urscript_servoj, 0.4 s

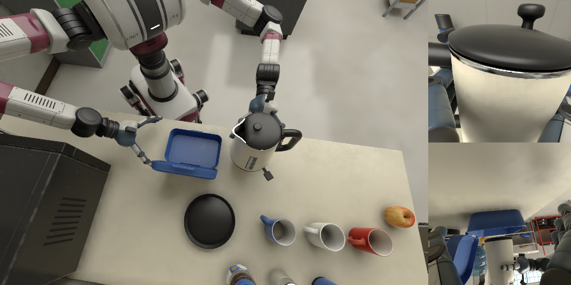R joints 160 55 1 132 -16 -3 -158, 485 -227 928, 42 58 -70, -77 63 6, 126, tips 0 -90 135, 23 89 137, 0 89 137, -23 89 137. L joints 76 38 115 94 -118 -19 96, 742 40 1063, 68 -72 -15, -74 -67 -6, 126, tips 0 85 139, 23 -57 147, 0 -60 146, -23 -62 146. Torso joints 171. Camera 822 -221 1633, -26 23 -94, 60 80 3
servoj([2.7952, 0.9615, 0.0206, 2.3107, -0.2858, -0.0437, -2.7507]) # right
rq_move(0) # right
set_thumb([0.000, -0.090, 0.135]) # right
set_index([0.023, 0.089, 0.137]) # right
set_middle([0.000, 0.089, 0.137]) # right
set_ring([-0.023, 0.089, 0.137]) # right
servoj([1.3269, 0.6640, 2.0070, 1.6429, -2.0602, -0.3399, 1.6809]) # left
rq_move(0) # left
set_thumb([0.000, 0.085, 0.139]) # left
set_index([0.023, -0.057, 0.147]) # left
set_middle([0.000, -0.060, 0.146]) # left
set_ring([-0.023, -0.062, 0.146]) # left
set_torso([0.171])

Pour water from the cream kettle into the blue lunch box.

servoj([2.7928, 0.9629, 0.0198, 2.3117, -0.2872, -0.0419, -2.7519]) # right
set_thumb([0.000, -0.091, 0.135]) # right
set_middle([0.000, 0.089, 0.138]) # right
set_ring([-0.023, 0.090, 0.137]) # right
servoj([1.4739, 0.6388, 1.8518, 1.5344, -1.4638, -0.2985, 0.9708]) # left
rq_move(30) # left
set_thumb([0.000, 0.055, 0.149]) # left
set_index([0.023, -0.032, 0.147]) # left
set_middle([0.000, -0.031, 0.146]) # left
set_ring([-0.023, -0.031, 0.146]) # left
